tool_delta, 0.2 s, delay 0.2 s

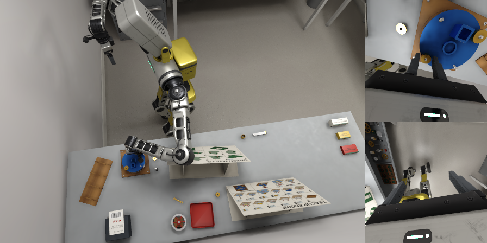R -395 999 794, 0 100 0, -40 0 92, 110. L -238 1263 293, 1 100 0, -97 1 -23, 31. Base. Camera 1329, 1 93 36, 100 -2 0

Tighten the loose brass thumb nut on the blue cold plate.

R500500500500500500500 L500500500500500496485 B500500500
